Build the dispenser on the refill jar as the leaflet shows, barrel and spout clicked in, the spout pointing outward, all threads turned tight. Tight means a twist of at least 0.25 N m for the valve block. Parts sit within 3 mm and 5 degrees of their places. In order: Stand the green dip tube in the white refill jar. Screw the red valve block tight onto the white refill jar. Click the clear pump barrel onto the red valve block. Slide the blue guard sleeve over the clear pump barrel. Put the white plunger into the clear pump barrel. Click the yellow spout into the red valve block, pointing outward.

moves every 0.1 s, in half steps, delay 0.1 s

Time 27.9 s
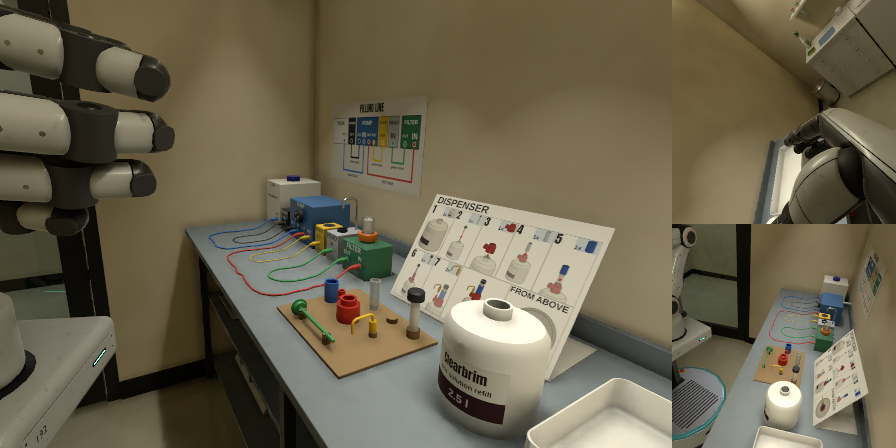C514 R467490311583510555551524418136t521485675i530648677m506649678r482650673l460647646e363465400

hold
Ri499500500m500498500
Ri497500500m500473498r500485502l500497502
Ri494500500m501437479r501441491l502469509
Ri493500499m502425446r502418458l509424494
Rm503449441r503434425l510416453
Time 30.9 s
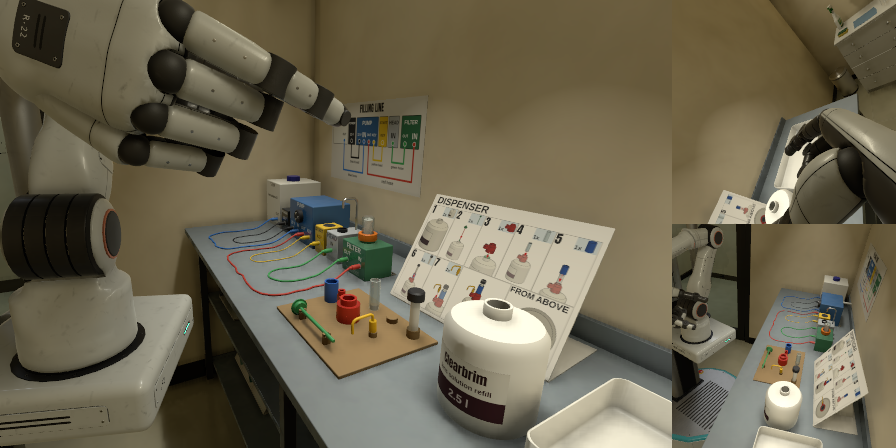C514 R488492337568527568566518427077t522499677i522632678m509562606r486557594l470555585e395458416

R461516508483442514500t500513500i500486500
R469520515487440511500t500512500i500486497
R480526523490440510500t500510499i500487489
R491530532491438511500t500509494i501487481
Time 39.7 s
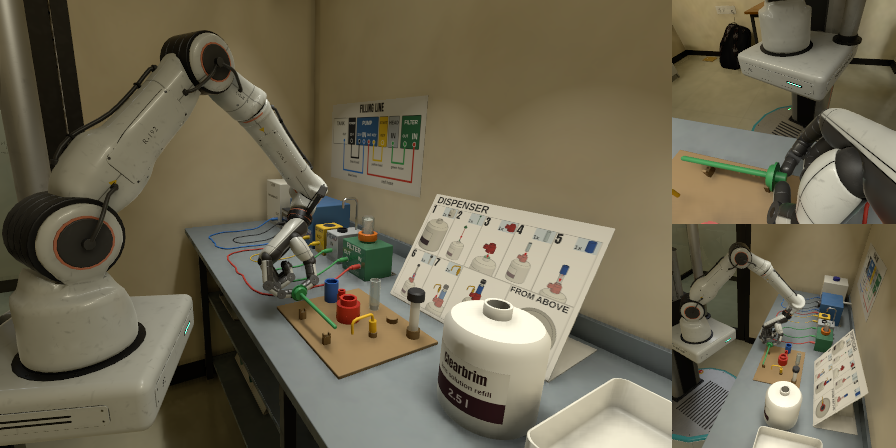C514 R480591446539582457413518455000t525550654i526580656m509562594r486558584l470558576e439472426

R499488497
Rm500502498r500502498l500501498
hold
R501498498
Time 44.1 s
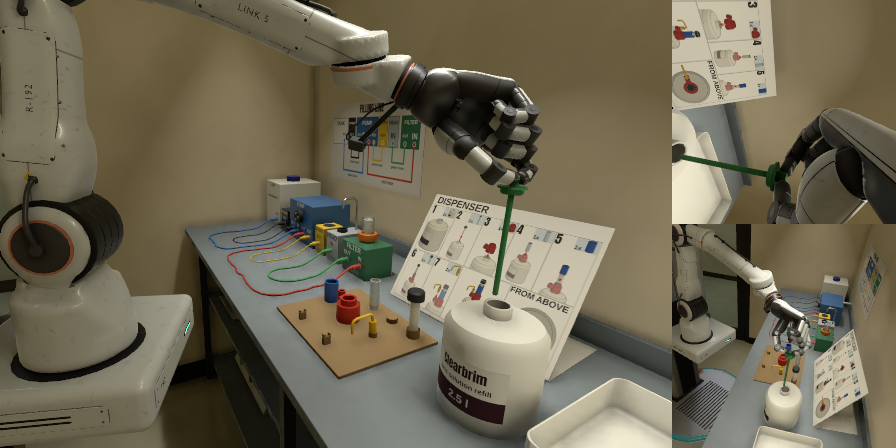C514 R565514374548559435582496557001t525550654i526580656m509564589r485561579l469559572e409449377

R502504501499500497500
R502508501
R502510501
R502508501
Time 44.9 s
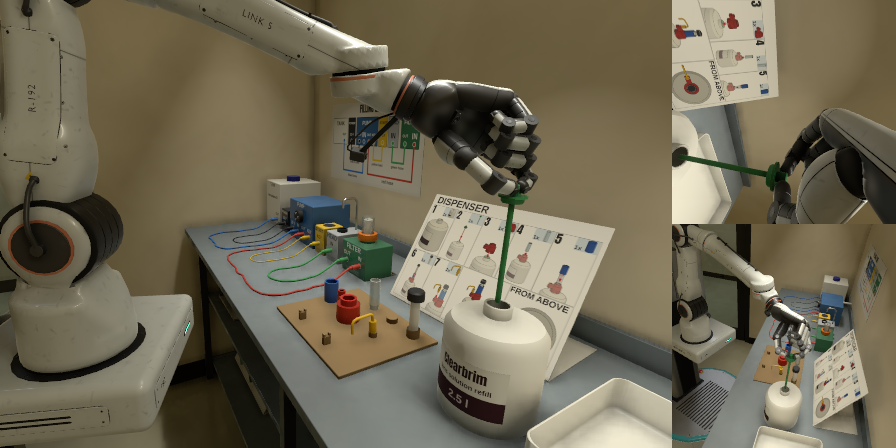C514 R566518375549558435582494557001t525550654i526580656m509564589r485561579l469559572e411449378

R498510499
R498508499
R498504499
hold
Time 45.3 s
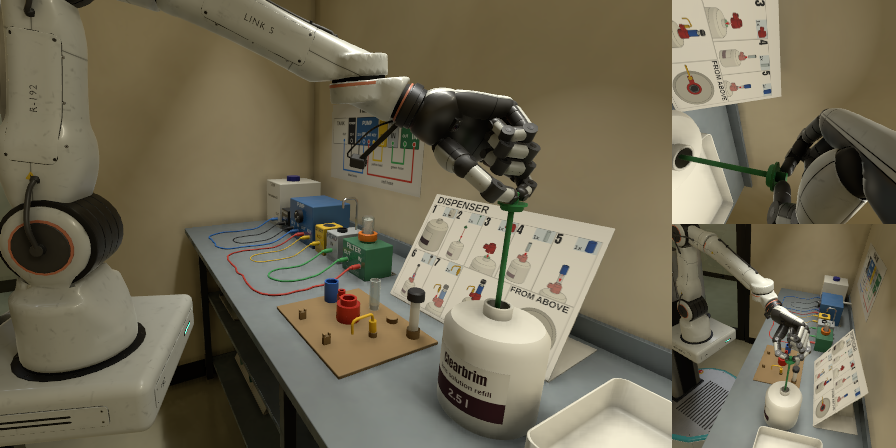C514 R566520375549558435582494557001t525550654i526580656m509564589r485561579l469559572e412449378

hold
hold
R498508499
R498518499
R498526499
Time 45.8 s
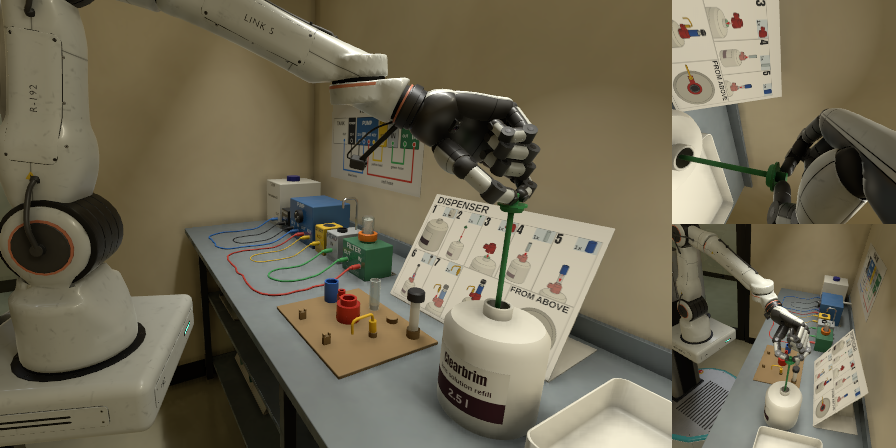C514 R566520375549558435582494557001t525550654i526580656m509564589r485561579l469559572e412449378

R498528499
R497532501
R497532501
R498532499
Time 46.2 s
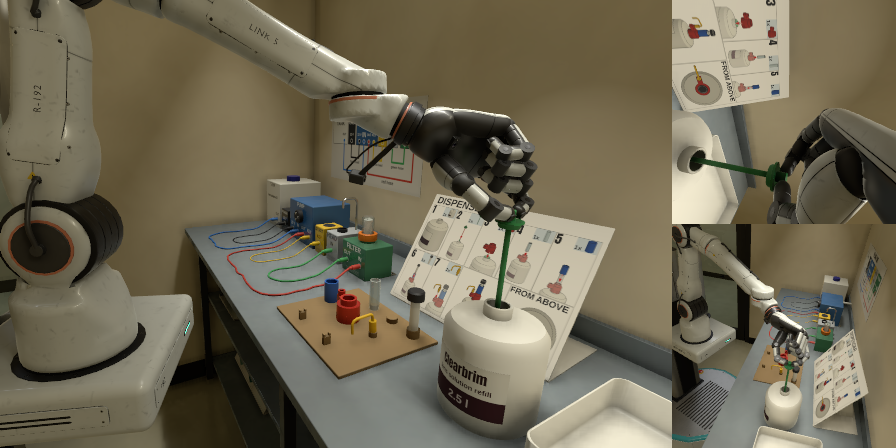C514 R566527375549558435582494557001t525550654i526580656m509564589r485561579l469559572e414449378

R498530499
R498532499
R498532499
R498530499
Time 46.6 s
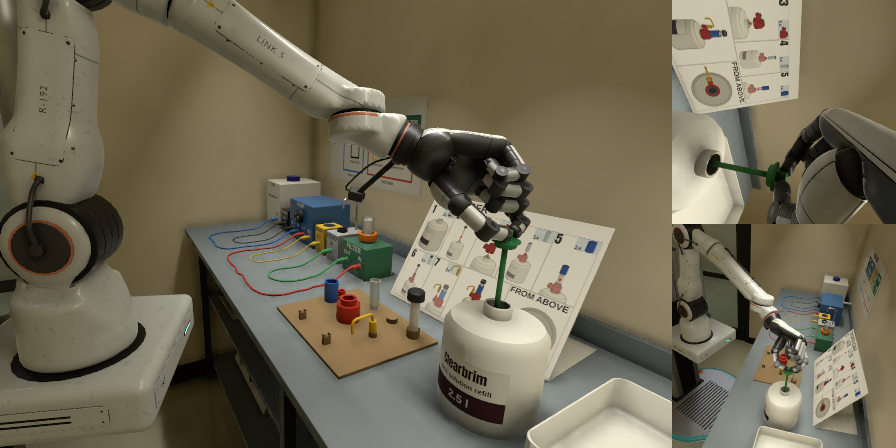C514 R566534375549558435582494557001t525550654i526580656m509564589r485561579l469559572e417450379

R498530499
R498532499
R498532499
R498530499
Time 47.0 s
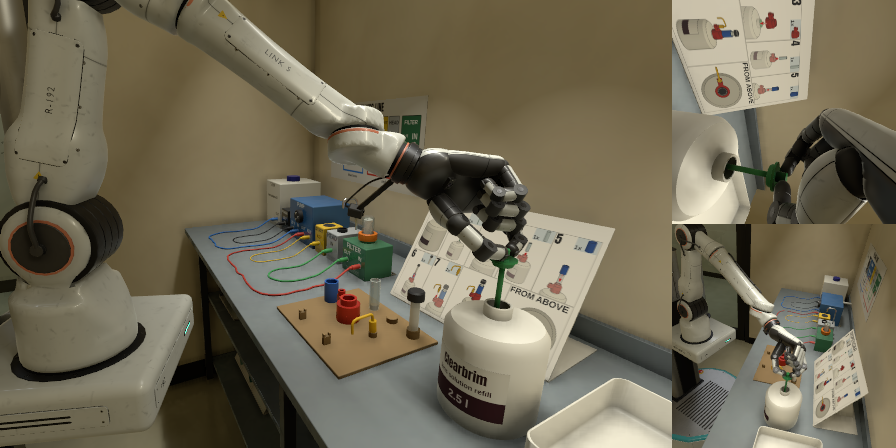C514 R566542375549558435582494557001t525550654i526580656m509564589r485561579l469559572e421450379

R497532498
R497532498
R498530499
R498524499502500501500
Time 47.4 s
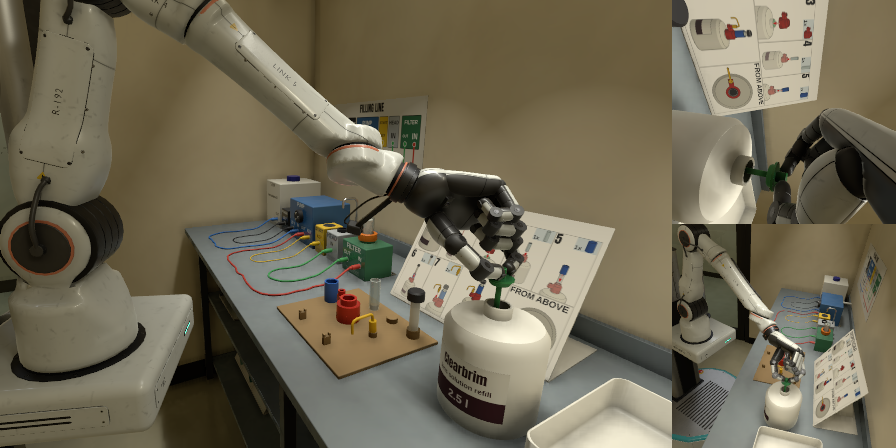C514 R565548375549558435582494557001t525550654i526580656m509564589r485561579l469559572e424451380

R497516501
R498506499
R498502499
hold
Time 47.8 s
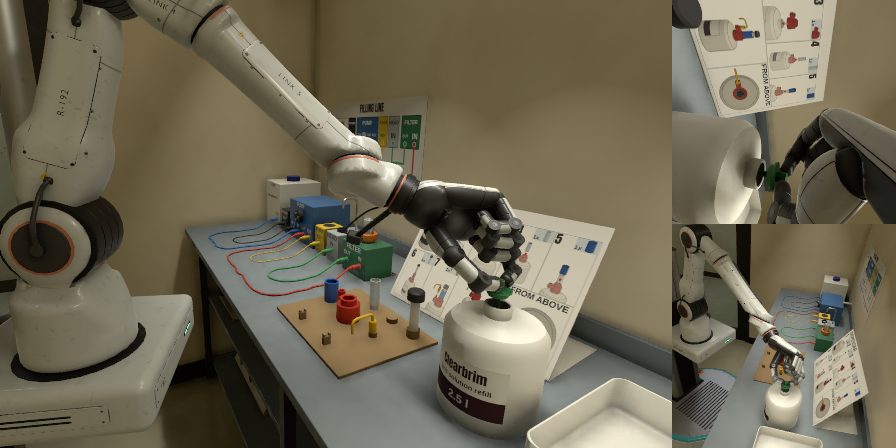C514 R565553375549558435582494557001t525550654i526580656m509564589r485561579l469559572e427451380

hold
R498508499
R499516497
R499516497
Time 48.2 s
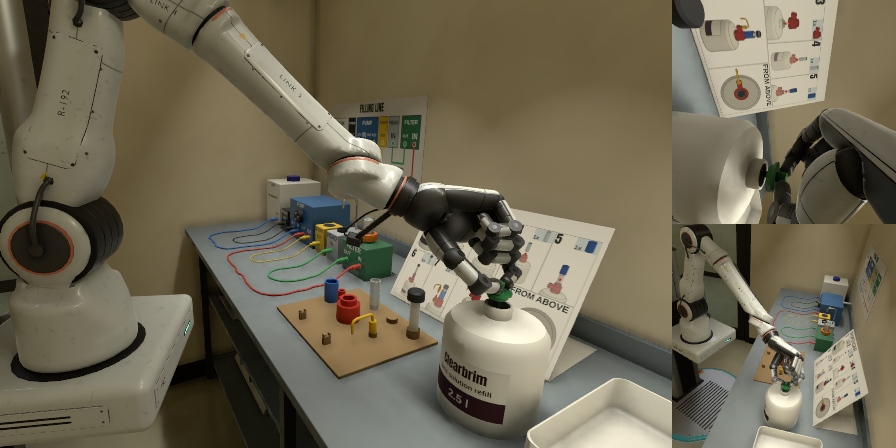C514 R565554375549559435582494557001t525550654i526580656m509564589r485561579l469559572e427452380

R499510497
R498508499
R498508499
R498506499
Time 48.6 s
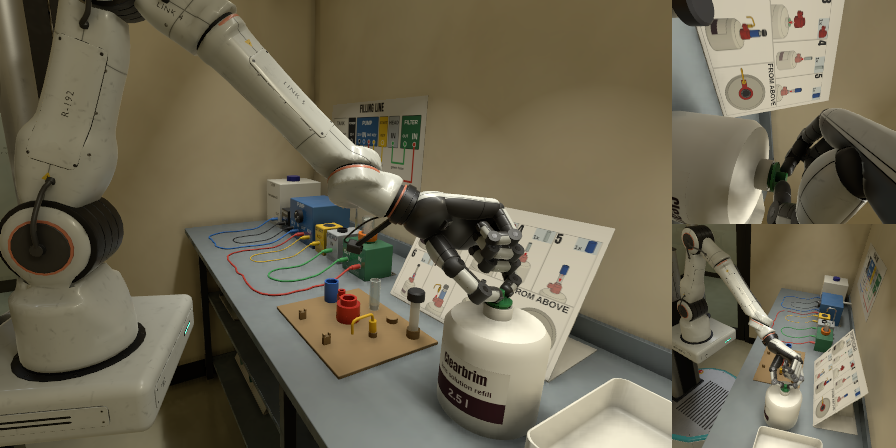C514 R566557374549558435582494557000t524550654i526580656m509564589r485561579l469559572e429452381

hold
hold
hold
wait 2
R497498501
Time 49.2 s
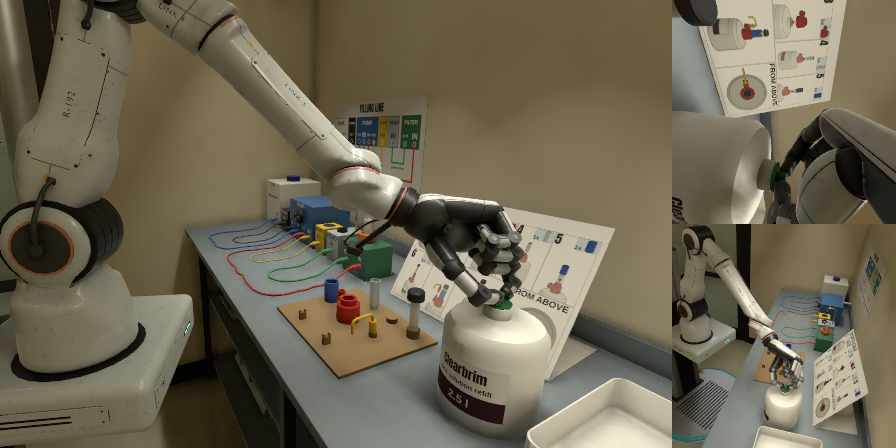C514 R566558374549558435582494557000t525550654i526580656m509564589r485561579l469559572e430452381

hold
hold
hold
Rt500503499i500497499
Rt500499500i500499500
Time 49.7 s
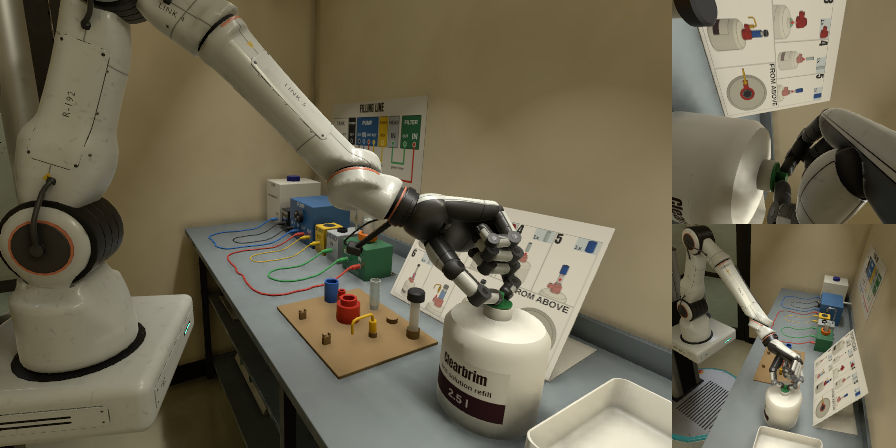C514 R566558375549558435582494557000t525550654i526580656m509564589r485561579l469559572e430452381

Ri500501500
Rt500499500i500502500
Rt500498499i500502499
Rt500497500i500503500
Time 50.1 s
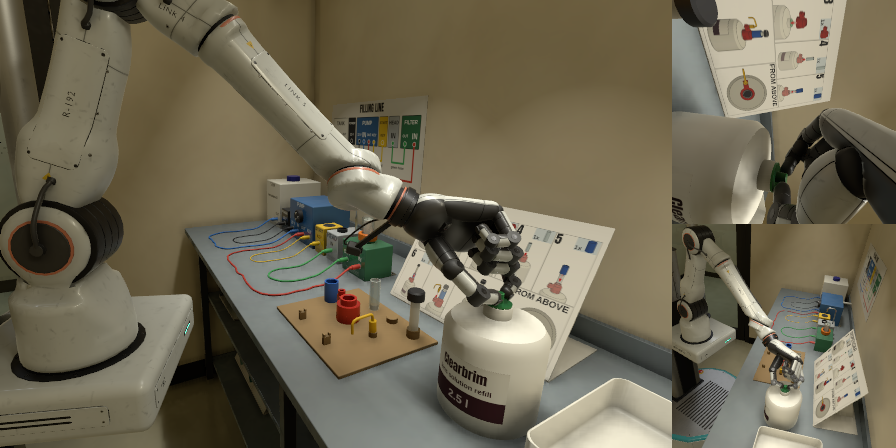C514 R566558375549559435582494557003t524548654i526582657m509564589r485561579l469559572e430452381

Rt500495500i499506500m500499506r500497504l501498504
Rt500498500m500499508r501496505l500498504
Rt500500501m500500508r500498509l501497508
Rm500500508r500500506l501499505
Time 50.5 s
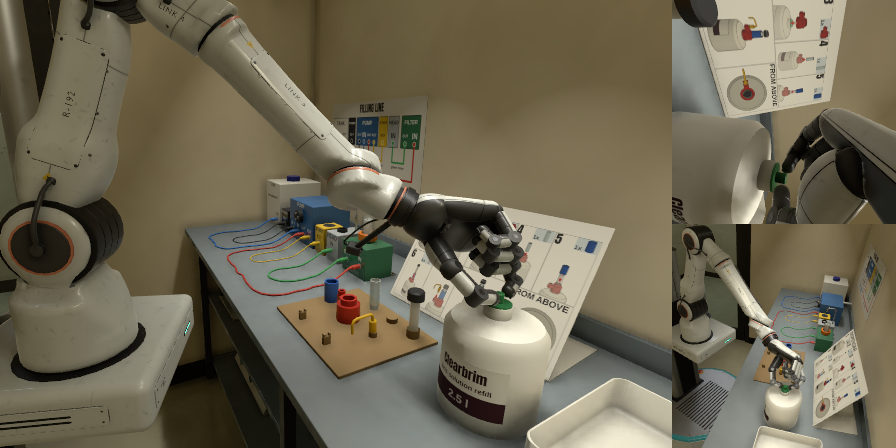C514 R566558375549559435582494557010t524544654i525588656m509563594r486558583l469558575e430452381

Rm500499507r500500503l501500504
Rm500499505r500500503l501500502
Rm500500503r500500503l500500502
Rr500500503l500500502
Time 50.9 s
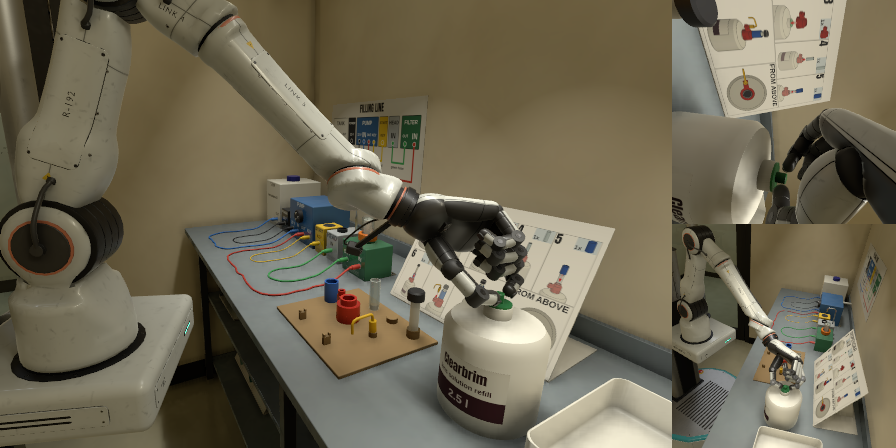C514 R566558375549559435582494557009t524545655i525589657m509562603r486558590l470556581e430452381

Rr500500502l500500502
Rr500499502
R497494501l501499501
R495488502
R493480505
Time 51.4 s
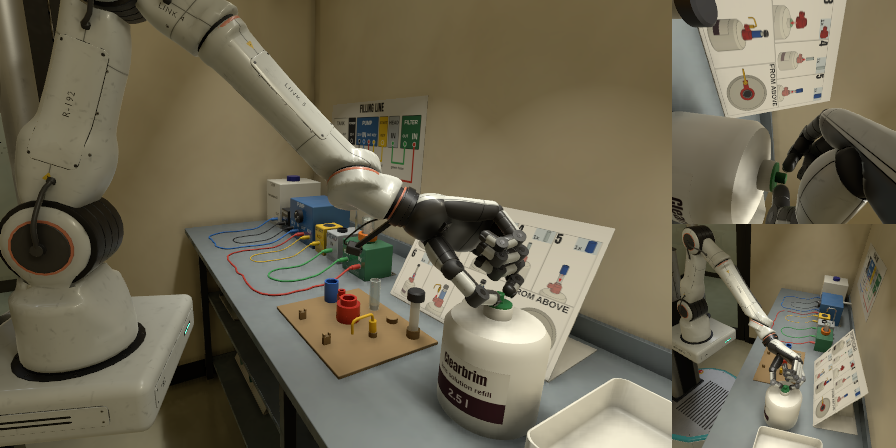C514 R566557375549558435582494557009t524545655i525589657m509562605r486557594l469556584e429452381

R492474507
R493472508
R494472506
R492472507
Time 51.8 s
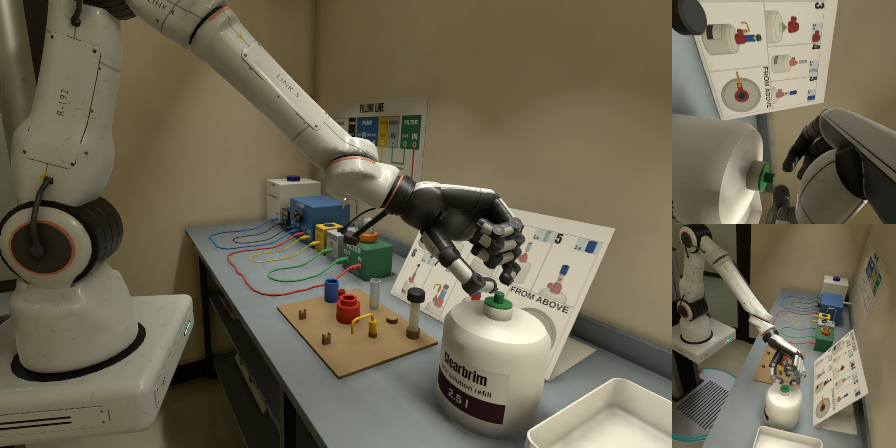C514 R564553376549558435582494557009t524545655i525589657m509562605r486557594l470555584e426451381

R492470507
R493472508
R494476506
R494484503
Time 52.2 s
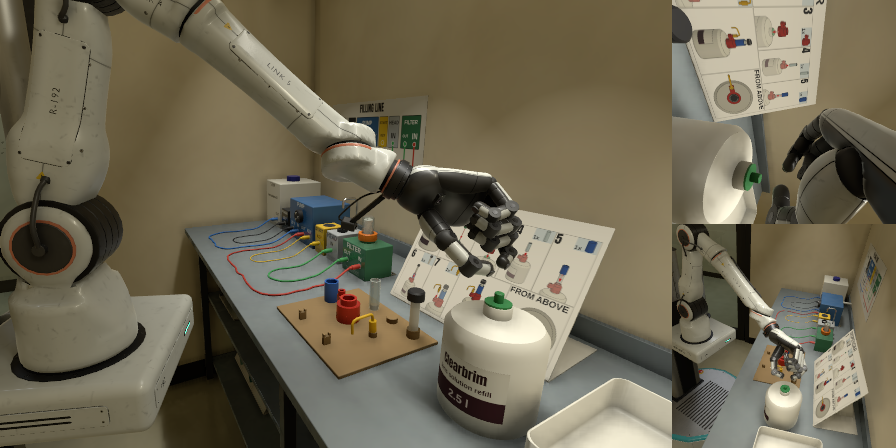C514 R563547378549559435582494557009t524545655i525589657m509562605r486557594l470555584e421450380

hold
hold
hold
hold
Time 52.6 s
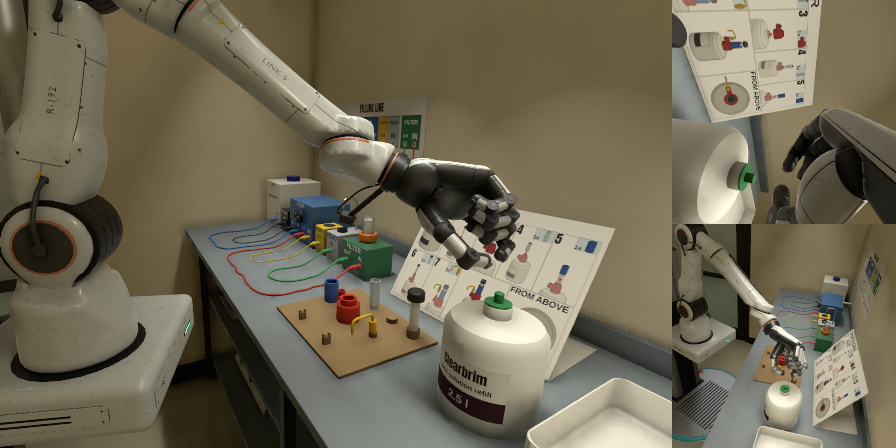C514 R562545379549559435582494557009t524545655i525589657m509562605r486557594l470555584e420450380

hold
Rt500495505i499505506m499500506
Rt500479517i500524519m498502528
Rt500457521i503544521m497531559
Rt499454513i506543511m498577561
Rt498465502i505529500m500571537
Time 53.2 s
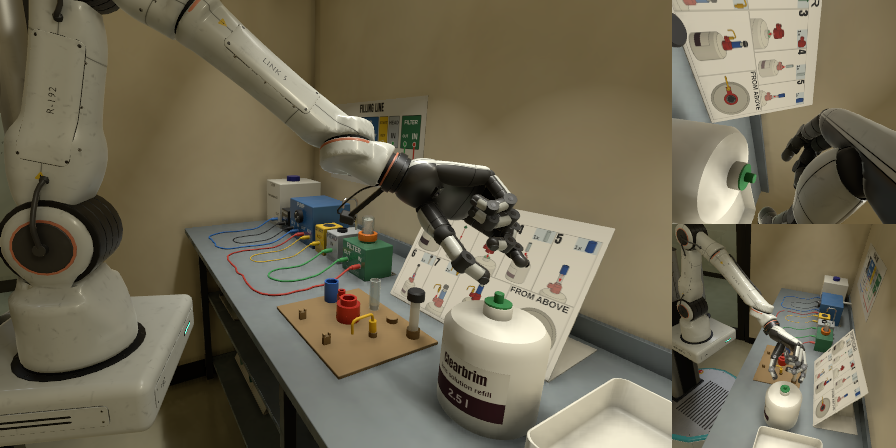C514 R562545379549559435582494557072t524511676i526628679m507580657r486557594l470555584e420450380

Rt498483498i506510499m503549509
Rt498492499i505506499m503520500
Ri503503499
hold
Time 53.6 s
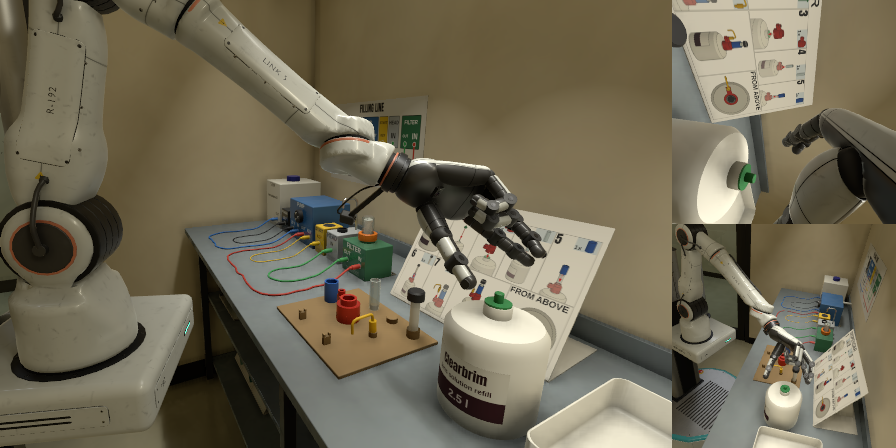C514 R562545379549559435582494557136t521485675i533647678m509647678r486557594l470555584e420450380

hold
hold
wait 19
R486504517506504501500t500507502i500501500m500499500
R471512539513510501500t500512502i500495500m500493500
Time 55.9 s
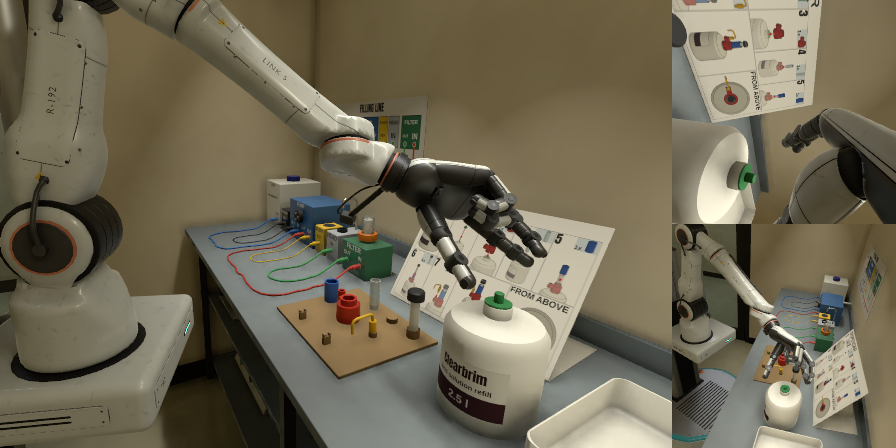C514 R562545379548559435582494556136t521485675i533645678m509649678r486557594l470555584e420450380

R453522559520518502500t500515501i500490500m500488500
R441528568524522502500t500511500i500490499m500488500
R435532576526524503500t500509499i500491499m500488500
R433534575525524505500t500511500i500489500m500488500
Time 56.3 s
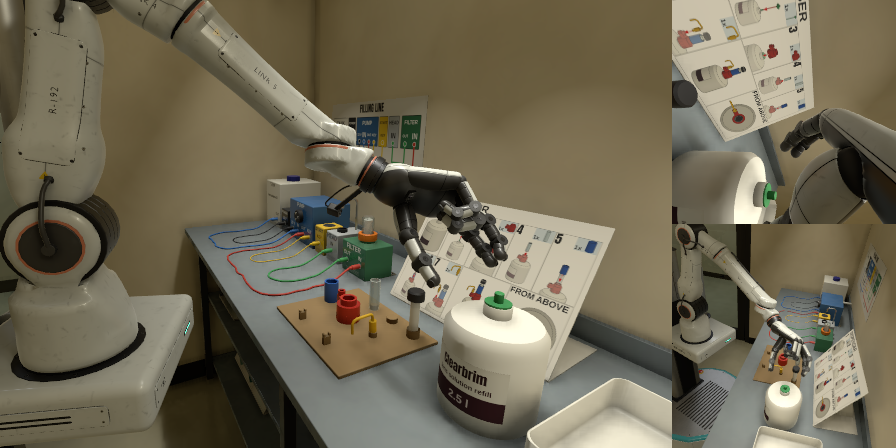C514 R551551392540569440589487543111t521502677i533633678m509635678r486557594l470555584e418450381

R432534577524524506500t500512500i500487500m500488500
R434532578524526506500t500512500i500488500m500488500
R436534579526526507500t500509500i500488500m500488500
R436536577525526509500t500502500i500495500m500495500
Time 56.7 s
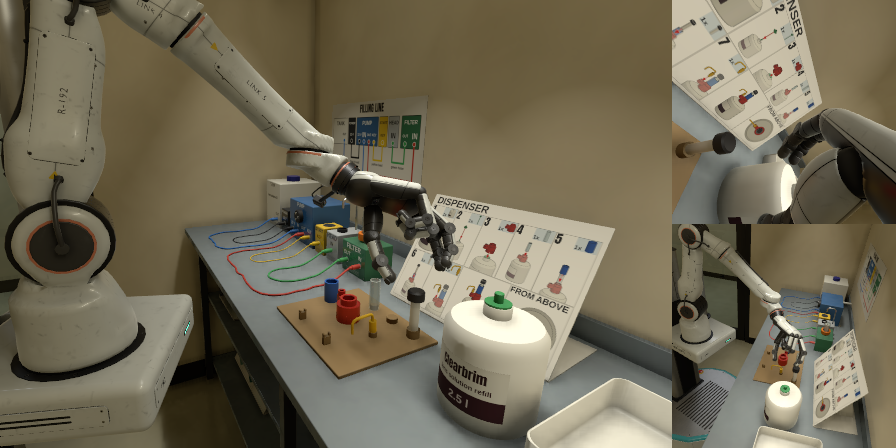C514 R536559410527581447596483523080t521517677i533617678m509619678r486557594l470555584e417450384

R437536575526526510500t500502500i500496500m500495500
R438538578528528511500t500502500m500496500
R440542574527528513500t500503500
R443546569527526513500t500506499i500496499m500497499r500500499l500500499
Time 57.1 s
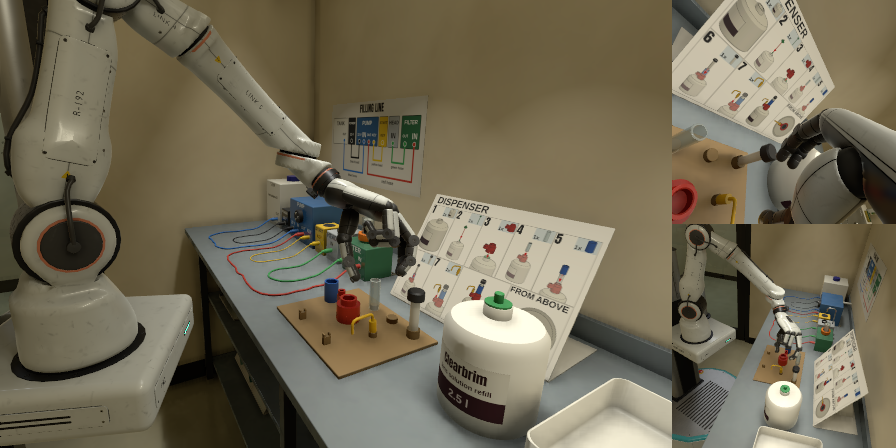C514 R522568427512591460599487500071t521520677i533612678m509612678r486557594l470555584e419451389

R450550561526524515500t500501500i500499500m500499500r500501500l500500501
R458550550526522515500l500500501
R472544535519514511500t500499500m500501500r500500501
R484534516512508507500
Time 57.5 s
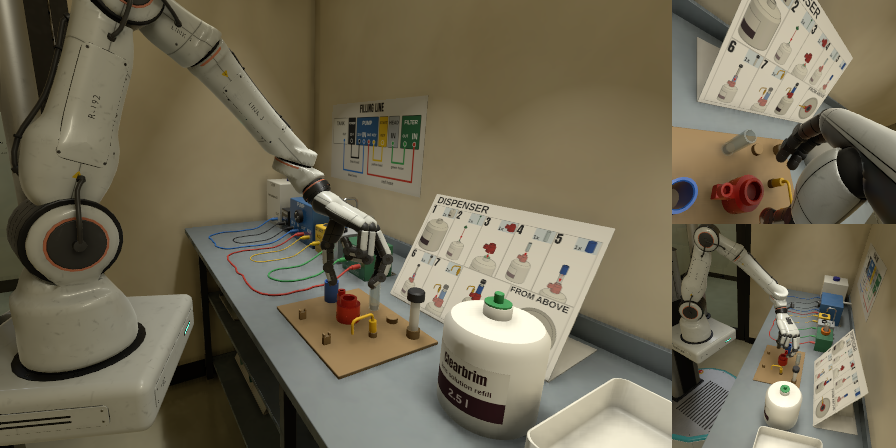C514 R511579440498597476598497482068t521522677i533611678m509611678r486557594l470555585e423453396

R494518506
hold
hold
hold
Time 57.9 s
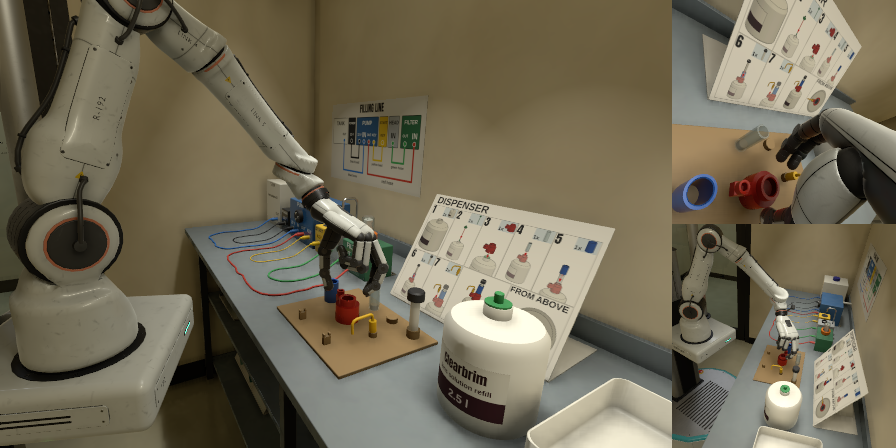C514 R509582442496598479598500480067t521522676i533611678m509611678r486557594l470555585e424453398

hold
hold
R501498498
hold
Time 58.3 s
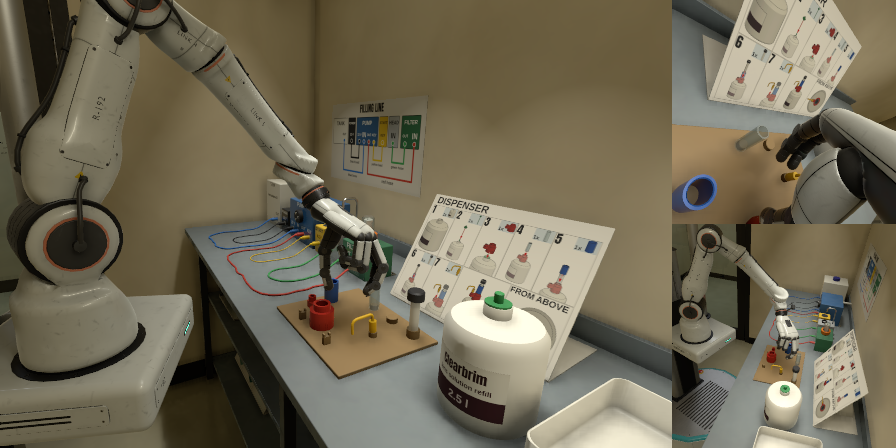C514 R509582442496598479598500480067t521522676i533611678m509611678r486557594l470555585e424453398

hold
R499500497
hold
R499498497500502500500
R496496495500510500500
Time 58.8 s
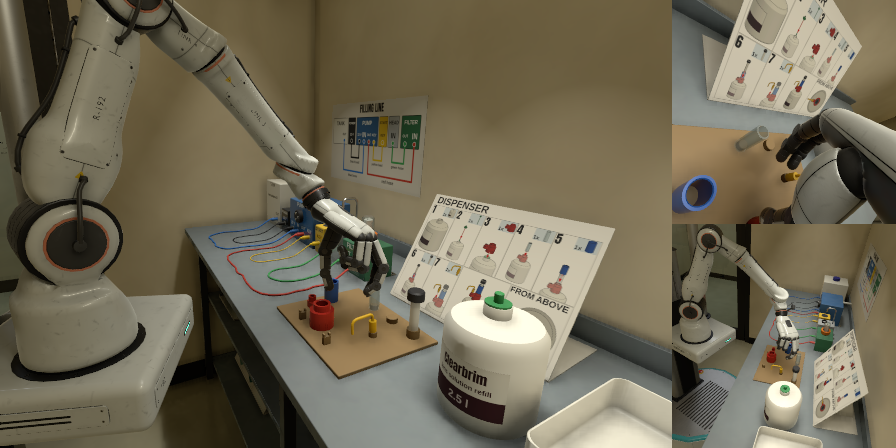C514 R510582442496598479598500480067t521522676i533611678m509611678r486557594l470555585e424453398

R495494493503518499500
R490494490503528499500
R486492488502536501500
R484492489502542501500
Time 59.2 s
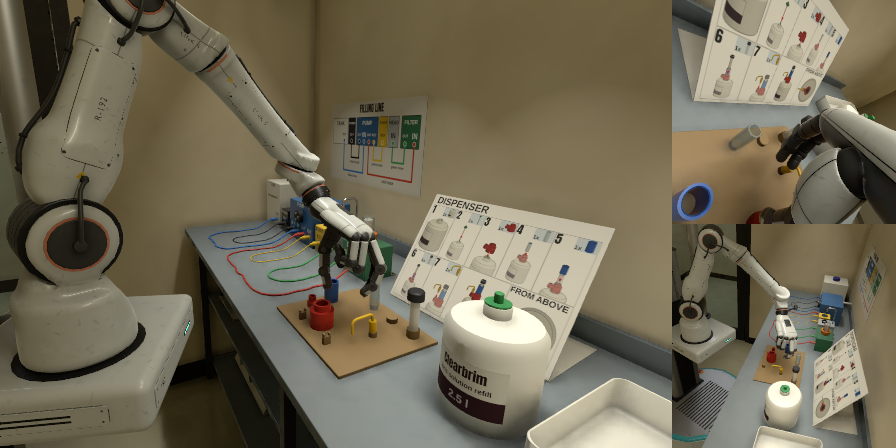C514 R508581441493598482593500464067t521522676i533611678m509611678r486557594l470555585e425454399

R484490489502544501500
R482490488502544501500
R482490488502544501500
R484492487502546501500
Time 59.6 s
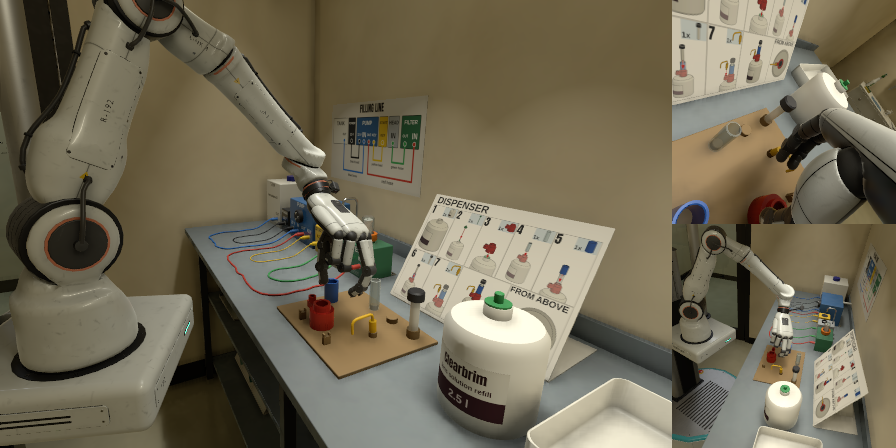C514 R504579439488598487577501436067t521522676i533611678m509611678r486557594l470555585e427455401

R484494487503550504500
R485496485503552504500
R486498483502550501500
R487500486502550501500
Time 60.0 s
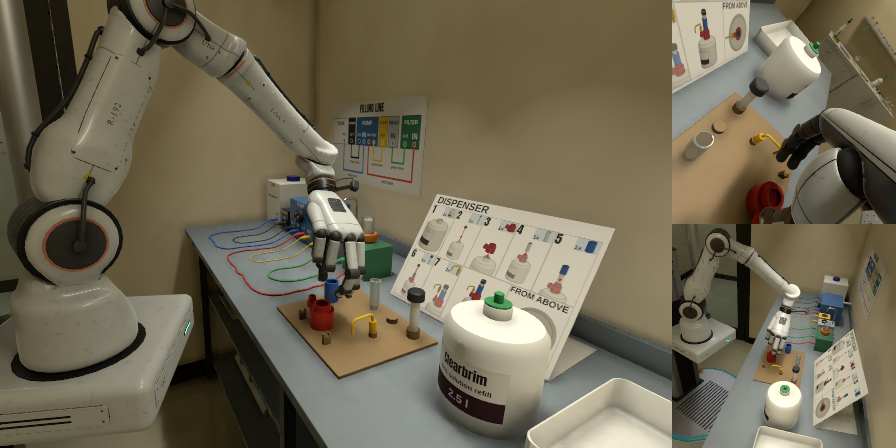C514 R500578437484599495548503412067t521522676i533611678m509611678r486557594l470555585e430457404

R487500486501554503500
R491502488501554503500
R491504488501552503500
R491504488501552503500
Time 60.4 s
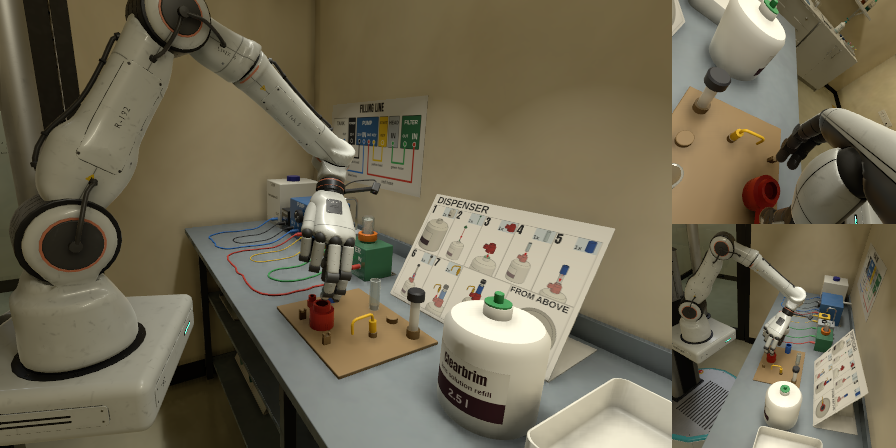C514 R498579435483598503510504401067t521522676i533611678m509611678r486557594l470555585e436459406

R491504491500554504500
R493504492500554504500
R495506493498552503500
R495506493497548505500
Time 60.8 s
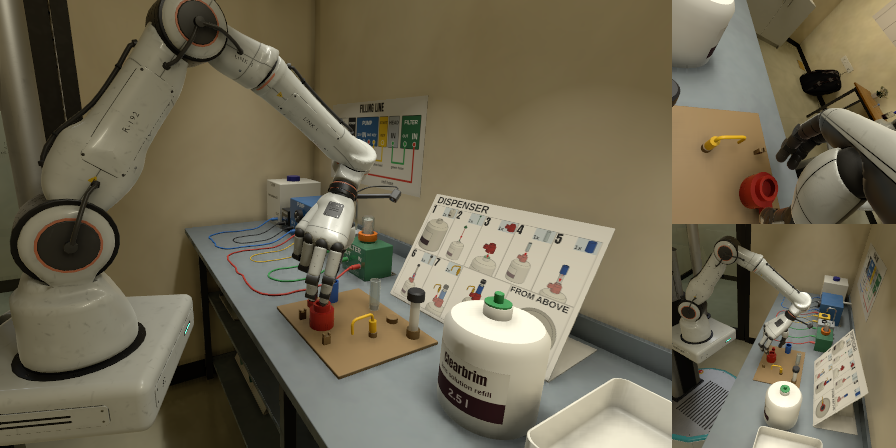C514 R497580434483598509469503405067t521522676i533611678m509611678r486557594l470555585e442462406

R496506495497544505500
R497508496498532503500
R497508496499518502500
hold
